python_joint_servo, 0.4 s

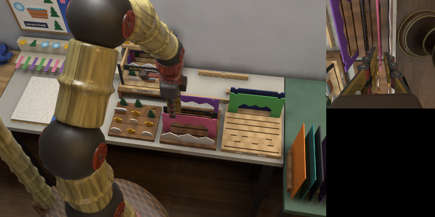R joints -22 4 33 110 0 32 79, 445 166 154, 1 0 -100, -83 -55 -1, 13. Torso joints 249. Base. Camera -62 -368 1172, 39 45 -81, 70 -71 -6
arm.servo_j([-0.382, 0.064, 0.578, 1.925, -0.007, 0.563, 1.373])
arm.gripper.move(0.013)
torso.move(0.249)
base.move(0.000, 0.000, 0.000)

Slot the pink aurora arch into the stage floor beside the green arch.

arm.servo_j([-0.379, 0.091, 0.603, 1.921, 0.000, 0.512, 1.363])
arm.gripper.move(0.000)
